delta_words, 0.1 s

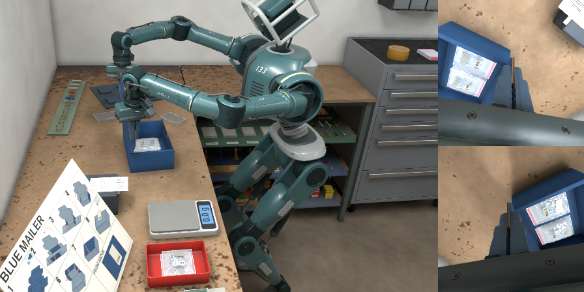R -317 741 1637, 1 99 -11, 100 -1 4, 2. L -230 741 1333, -5 99 11, -87 1 -50, 2. Base. Camera 913, 3 50 87, 100 -6 0

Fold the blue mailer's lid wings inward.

R right 9 cw 10 close 2 L right 6 away 5 ccw 9 close 2 B500500500
